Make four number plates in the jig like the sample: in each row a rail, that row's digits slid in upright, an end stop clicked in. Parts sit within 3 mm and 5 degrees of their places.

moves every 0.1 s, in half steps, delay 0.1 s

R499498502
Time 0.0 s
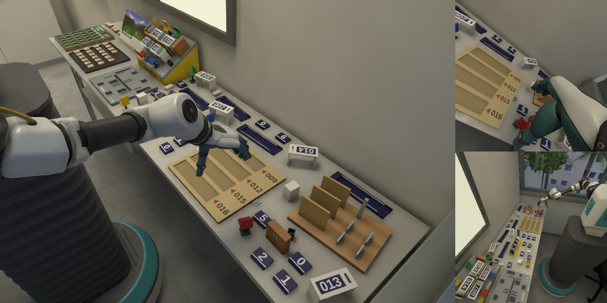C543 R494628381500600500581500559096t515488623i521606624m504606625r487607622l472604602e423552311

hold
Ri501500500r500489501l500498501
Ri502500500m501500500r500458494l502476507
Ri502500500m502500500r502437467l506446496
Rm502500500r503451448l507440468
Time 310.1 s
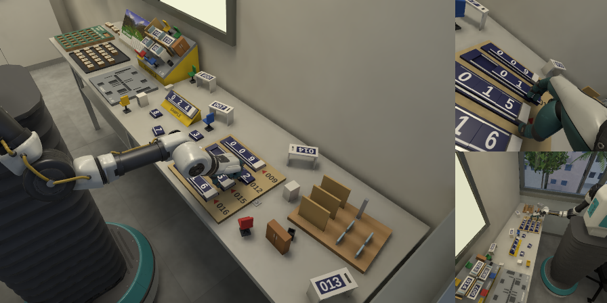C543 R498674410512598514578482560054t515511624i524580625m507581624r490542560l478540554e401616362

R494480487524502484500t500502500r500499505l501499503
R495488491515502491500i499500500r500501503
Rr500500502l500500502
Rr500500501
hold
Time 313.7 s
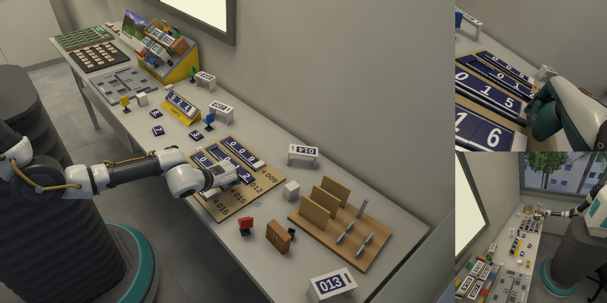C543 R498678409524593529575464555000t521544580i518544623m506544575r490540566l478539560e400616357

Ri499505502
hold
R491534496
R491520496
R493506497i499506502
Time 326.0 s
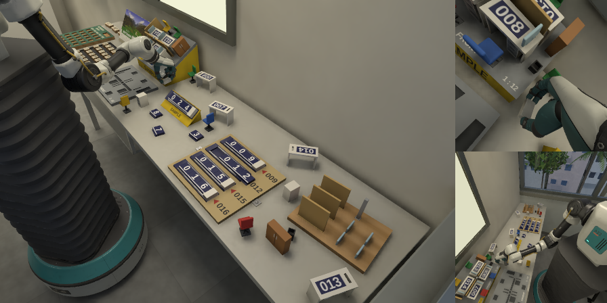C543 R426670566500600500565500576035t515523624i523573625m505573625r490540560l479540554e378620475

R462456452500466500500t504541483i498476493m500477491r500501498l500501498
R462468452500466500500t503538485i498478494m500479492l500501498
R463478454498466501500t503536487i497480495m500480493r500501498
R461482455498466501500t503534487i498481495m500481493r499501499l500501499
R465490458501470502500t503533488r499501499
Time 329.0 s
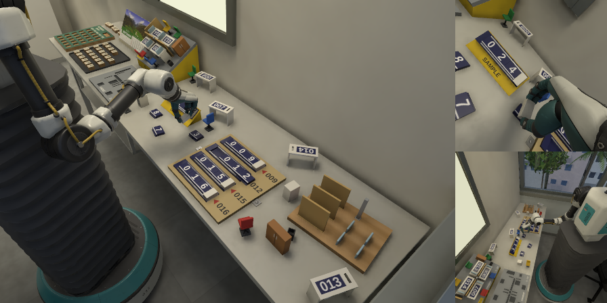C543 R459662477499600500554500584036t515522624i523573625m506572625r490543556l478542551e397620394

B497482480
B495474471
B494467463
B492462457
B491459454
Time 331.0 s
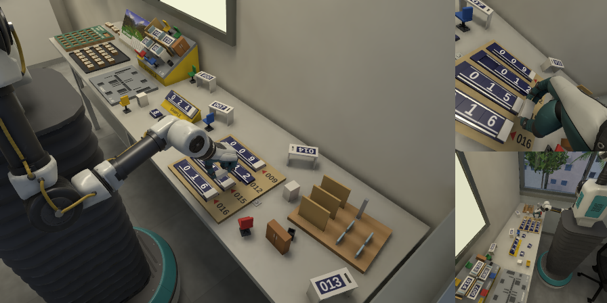C543 R493662405499600500578500562036t515522624i523573625m506572625r490543556l478542551e408620345

hold
R519498506
R541498507
R563498511500502500500
R573500513
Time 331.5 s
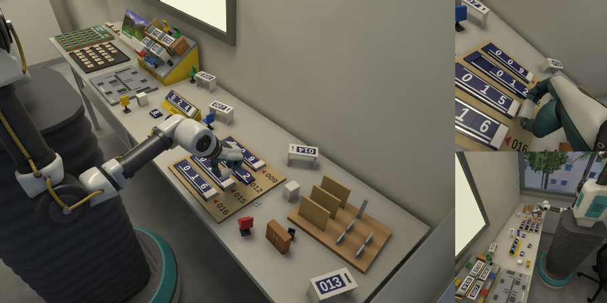C543 R498662406499600500578501562036t515522624i523573625m506572625r490543556l478542551e412619347

R580508517500502500500
R578518516
R563536511499502497500t503541483m500478492
R541550507
R520552505
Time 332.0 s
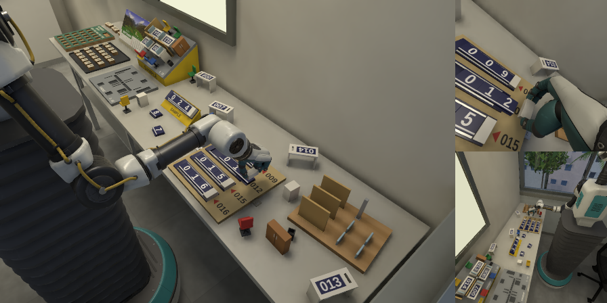C543 R518669409499600500579501561036t515522624i523573625m507573625r490543556l478542551e427617357

R505542502
R499522502t504540484
R497504501
Rt504539485i498479494m498479492
hold
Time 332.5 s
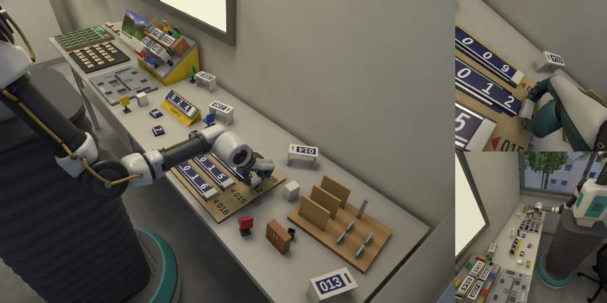C543 R520676409500600500579500561036t514522624i523572625m507573625r490543556l478542551e429617362

R498498499500502500500
R498506499500504500500
R498514499502506501500
R497512501502506501500
R494508504
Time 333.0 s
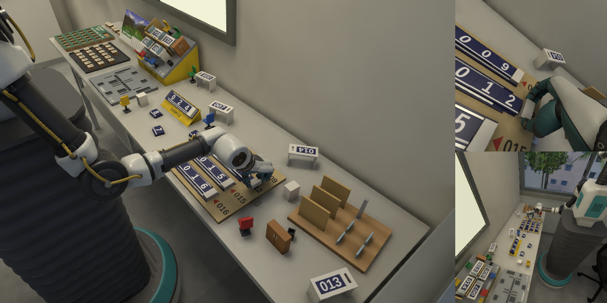C543 R520679409499600501581500558036t514522624i524572625m505573625r490543556l478542551e429617362

R486504516
R480500526t505539485
R478496529
R475496530
R476498529
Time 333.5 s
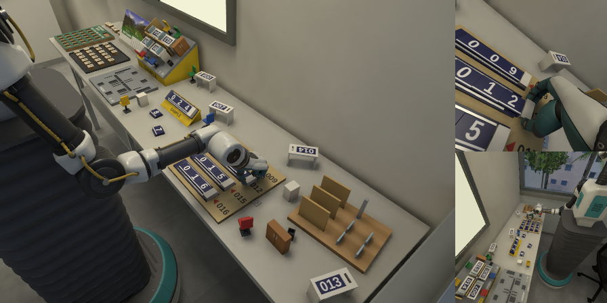C543 R516680414499600501582500557036t514522624i523572625m505573625r490543556l478542551e426618366

R476498529
R481496522
R486496516
R491498509
R492500507t506540484i498478493
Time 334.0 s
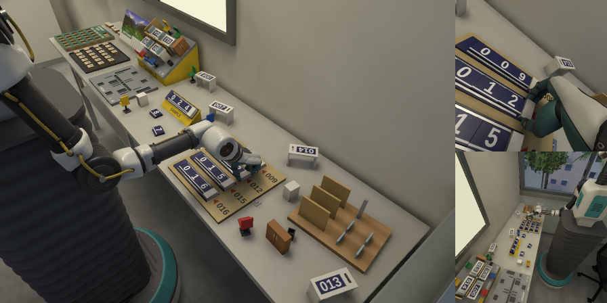C543 R512680419499600500582500557036t514522624i523573625m504573625r490543556l478542551e422620369

R492502507
R492506507
Rt505541483i498477493m501478492
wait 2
R492502507
R492498507
R491496511
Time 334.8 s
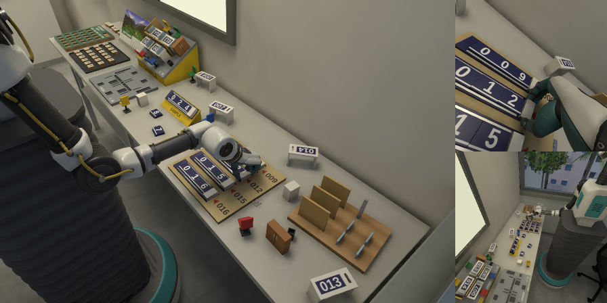C543 R512680419500600500582500557036t515522624i523572625m504572625r490543556l478542551e422620370

R487496514
R486498516
hold
R487502514
R488506512
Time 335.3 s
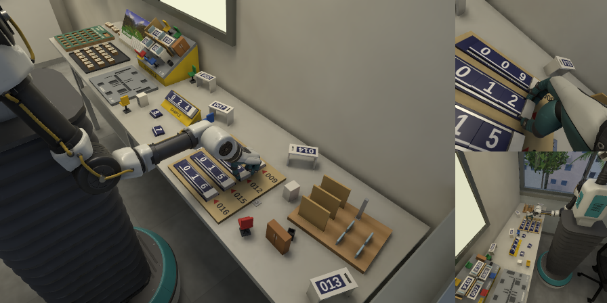C543 R512680420500600500582500557036t515522624i523572625m504572626r490543556l478542551e421620371

Ri499479494
hold
hold
R492502507501498503500t502522494i499489498m501489497
R497498503500500500500t500501500i499500500m500499500
R497496501t500498500i500502500m500502500
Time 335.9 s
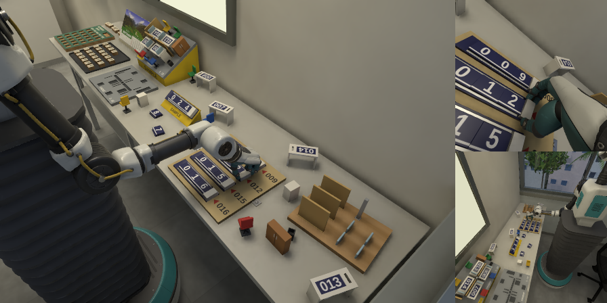C543 R512680420501600500583500556036t515521624i523573625m504572626r490543556l478542551e421620371

R497496501t500497500i500504500m500504500
R498486499510498493500t501490500i500509500m501509500r500499502l500499501
R497474497520496485500i500509500m502509500r500497503l501497503
R496470494526494481500t501495500i501503500m502503500r500498506l501498505
R495470496526494481500t500501500i501498500r500499504l500499503
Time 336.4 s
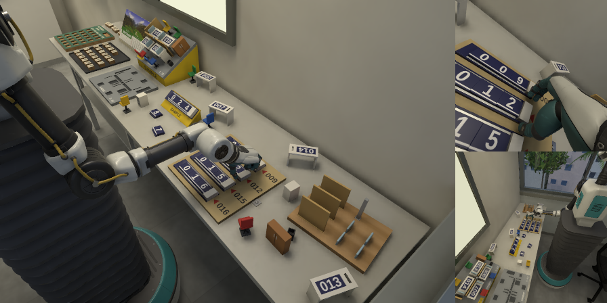C543 R512677420508599509581489557057t515511624i523583625m505582626r490541558l479539553e419620366

R494472495524496480500l500500502
R492476494523496482500r500500502l500500502
R493486497514498489500
R496494500506500496500r500500502
Rr500500502l500500502
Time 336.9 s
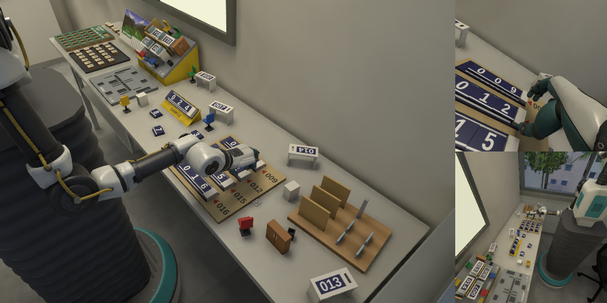C543 R511671419521594527576467556053t515513624i524580625m506581626r490540563l478539557e413621356

hold
Ri500501500r500500502
Rt516506501i500511500m501504500r500500502
Rt542529493i501529495m501517501r499499516l501498505
Rt552552477i502545484m500543497r496524548l497506528
Rt535567460i502543479m498557485r493576547l487542544
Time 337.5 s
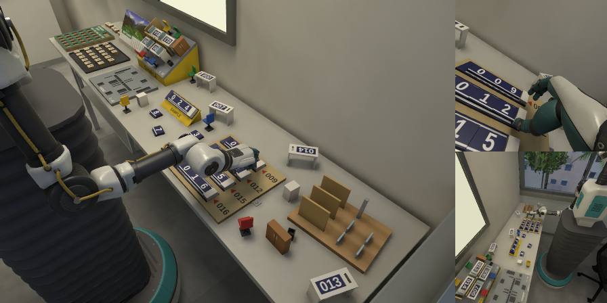C543 R511671419521594527576467555054t535521625i524593625m506587626r490539570l479538560e413621355

Rt502563455i501529481m498546480r493597516l476574525
Rt485542470i500513490r496578482l484573497
Rt490517487i500508492m499510491r500527486l495534489
Rt496500501i497494506m499499501r500506495l500509493
Rt497485511i491464524m499462518r501481512l501494504
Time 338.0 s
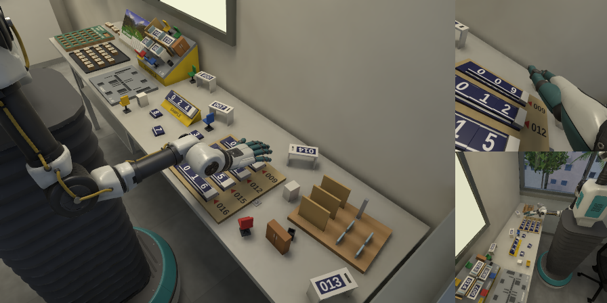C543 R511671419521594527576467555027t561602574i526639601m504648607r483640603l458615593e413621355

Rt488472514i491429527m500413506r504431512l508462511
Rt476461508i495425515m502407469r506407478l517430492
Rt468460496i500446500m503441452r506429453l517436466
Rt476471492i501477496r503473454l519470458
Rt488485495r501496479l506495475
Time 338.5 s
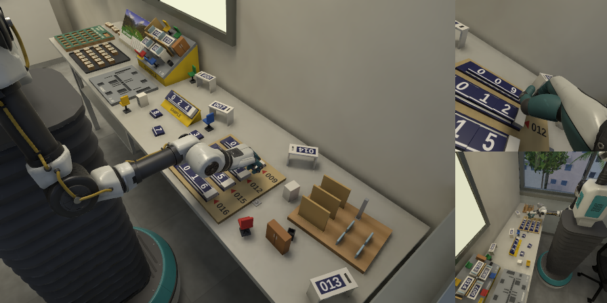C543 R511671419521594527577467555000t536562587i517557627m505547589r489544588l472544585e413621355

Rt495495498i500496499m500499494r500500492
R502498496t499498499i500496499m500500496l500500497
R515506481t498498499i500498500r500500499l500500499
R527518464498498499500
R521536472
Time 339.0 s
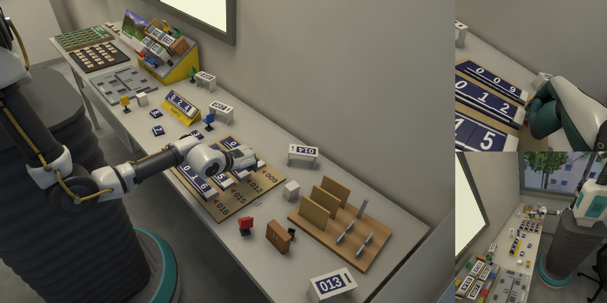C543 R512672417521594527577467555000t523545581i517548625m506544574r490540566l478539560e415620354

R507546490t499499500
R496532505
R492510512
R490500513
R491496509
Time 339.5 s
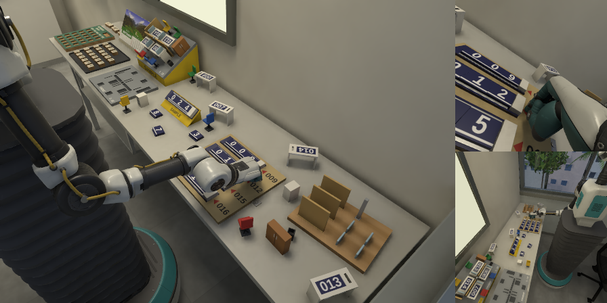C543 R515681414521594527576467556000t521544581i517547624m506544574r490540566l478539560e417620355

R497494501
R502492496
R502478496
R497466503
R487468518
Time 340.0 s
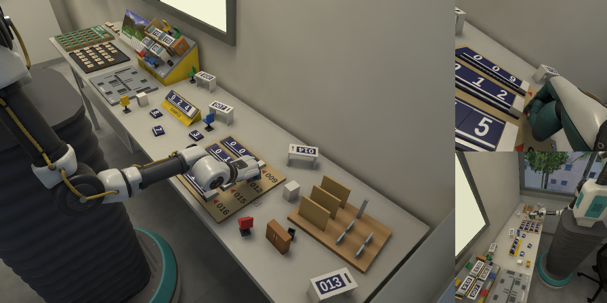C543 R514679415521594527576467556000t521544581i517547624m506544574r490540566l478539560e417620354

R478478529
R481490522
R491496509
hold
hold
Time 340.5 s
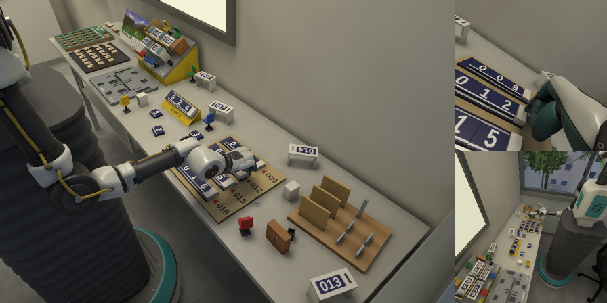C543 R511674419521594527576467556000t521544581i517547624m506544574r490540566l478539560e414621356

R499502502
R499506502
R497512501
R497514501
R498514504
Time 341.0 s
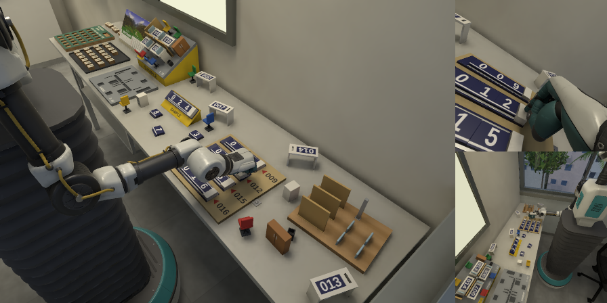C543 R511676419521594527576467556000t521544581i517547624m506544574r490540566l478539560e414621357

R499516502
R497522501
R496530500
R496538498
R496544498
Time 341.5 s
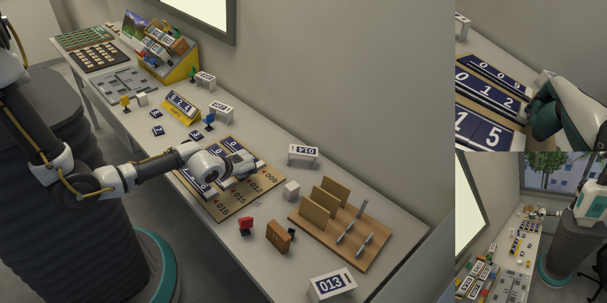C543 R511677419523593528575465556000t521543581i518545623m506544574r490540566l478539560e415621358

R495546498i499503501
Rt500501500i499507502
hold
Ri498509503
R493542497i498510503
R491530496
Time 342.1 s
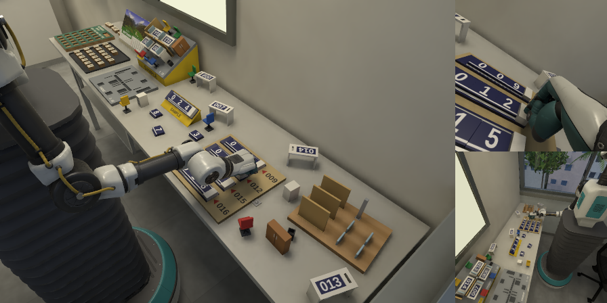C543 R512677419523593528575464556000t521543581i518543623m506544574r490540566l478539560e415621358

R493518497i498510503
R494504499i498510503
R496492500i499508502
R497480501i499508502
R497474501
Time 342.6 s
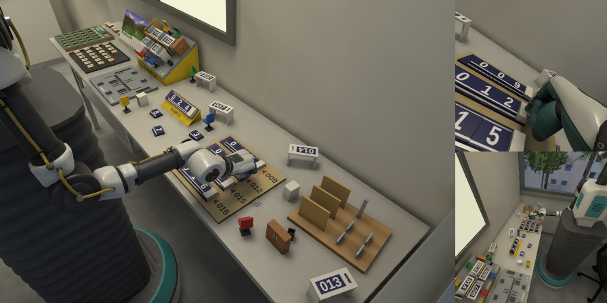C543 R511677419521594527576467556000t521544581i517549625m506544574r490540566l478539560e414621357

R497480503i500501500
R497490501i500499500
Ri500499500
hold
R499500502
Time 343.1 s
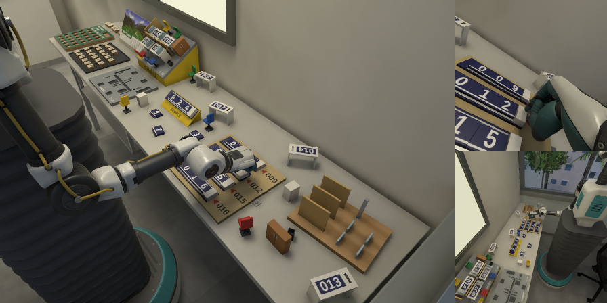C543 R511674419521594527576467556000t521544581i517548625m506544574r490540566l478539560e414621356

R496506505
R493510506
R494514504
R497516503
R499516502
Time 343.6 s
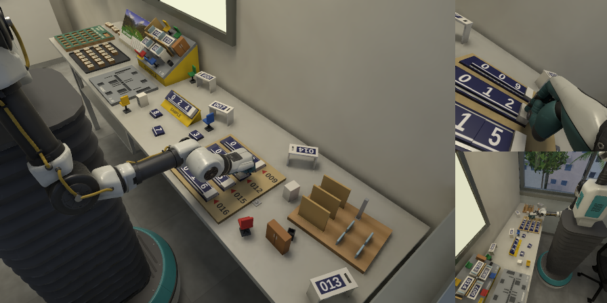C543 R510677419521594527576467556000t521544581i517548625m506544574r490540566l478539560e413621357

R500518500
R498526499500500500500
R496536498
R495544498
R495552498
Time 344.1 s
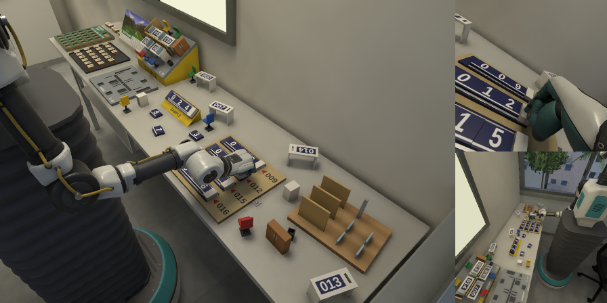C543 R511677420524593529575464555000t521544580i518545624m506544574r490540566l478539560e414621358

hold
R493554497
hold
hold
R489536495i499506502
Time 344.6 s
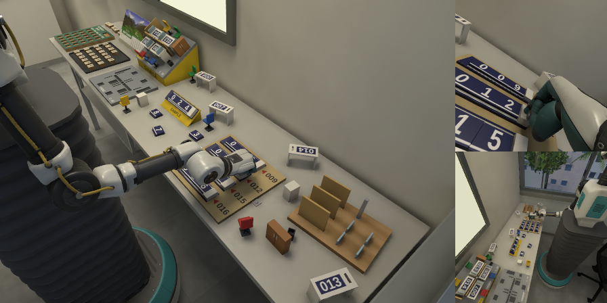C543 R512677420525592529574463555000t521544580i518542623m506544574r490540566l478539560e415621359

R489520495i499507502
R493506497i499507502
R495494498i499507502
R495482498i499507502
R496474500i498508502
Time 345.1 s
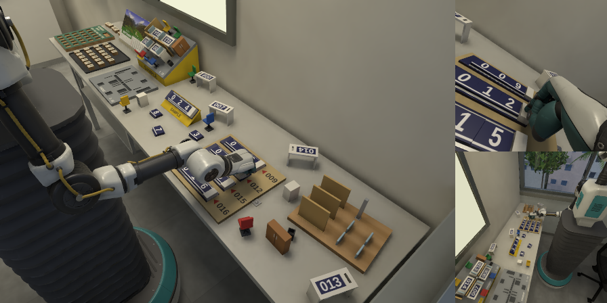C543 R511677419521594527576467556000t521544581i517547624m506544574r490540566l478539560e413621357

R497478503i499503501
Ri500499500
hold
hold
hold
hold
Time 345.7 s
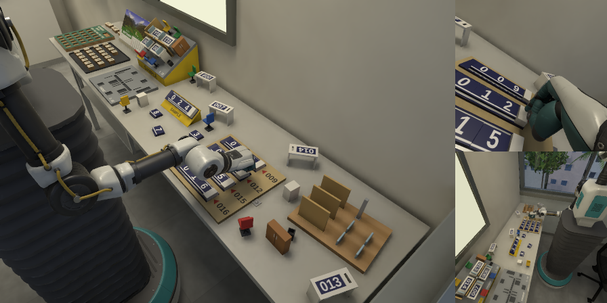C543 R510674419521594527576467556000t521544581i517548625m506544574r490540566l478539560e413621356

R498504499
R497510497
R498514499
R500516500
R499518502
R497520501
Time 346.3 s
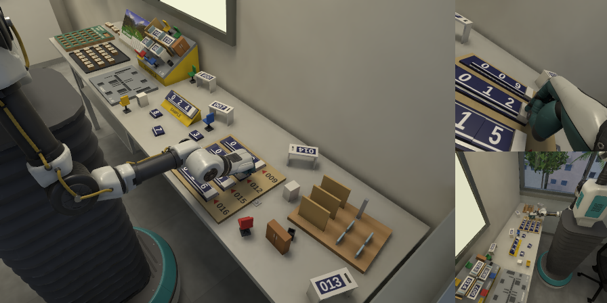C543 R510677419521594527576467556000t521544581i517548625m506544574r490540566l478539560e413621357

R496528500499502502500
R494536499
R495546498498500505500
R495552498i500502501
R493554497i499504501
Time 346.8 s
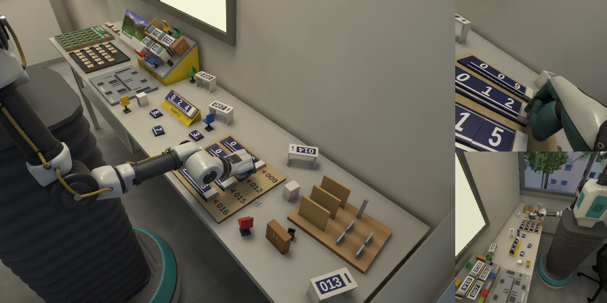C543 R511677419524593529575463555000t521544581i518545624m506544574r490540566l478539560e414621358

Ri499505502
Ri499507502
hold
R489552495i499507502
R487538494i498509503
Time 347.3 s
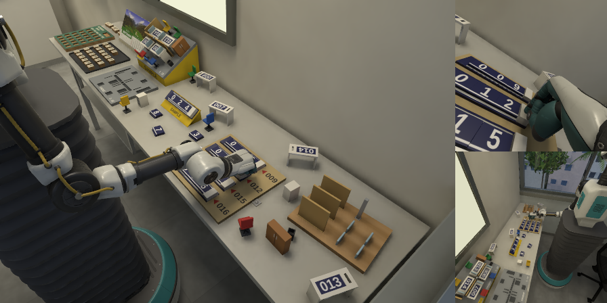C543 R512677420524592529575463555000t521544581i518543623m506544574r490540566l478539560e415621358

R487522494i498510504
R489508495i498511504
R494494499i499508503
R497482501i499503501
R497474501i500499500
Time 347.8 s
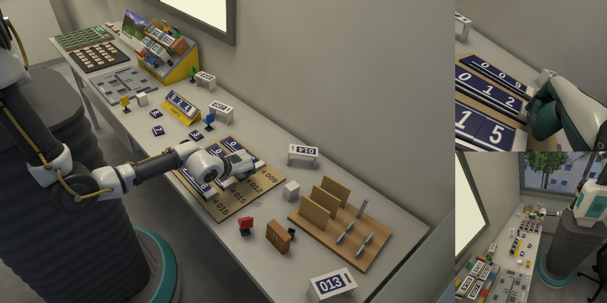C543 R510677419521594527576467556000t521544581i516553626m506544574r490540566l478539560e413621357

R496480500i501495499
Ri501495499
hold
hold
hold
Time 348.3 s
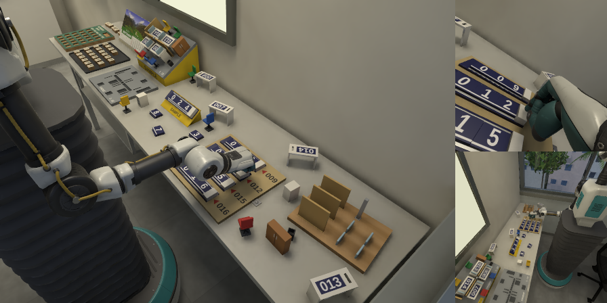C543 R510674419521594527576467556000t521544581i517548625m506544574r490540566l478539560e413621356

hold
R501496503
R500496504
hold
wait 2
R485500489
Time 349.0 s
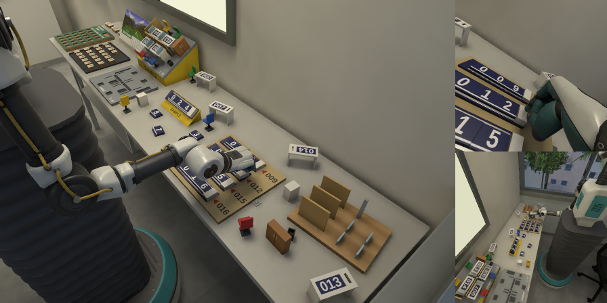C543 R510674419521594527576467556000t521544581i517548625m506544574r490540566l478539560e413621356

R471502478
R469508477
R479514484
R488520492
R496522498
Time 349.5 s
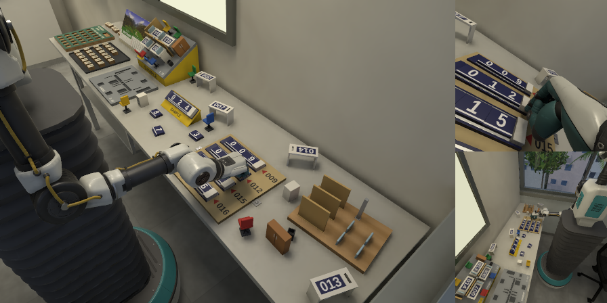C543 R505676414521594527576467556000t521544581i517548625m506544574r490540566l478539560e408621351

R499516502
R503508503
R504502506
R506498507
R505498504
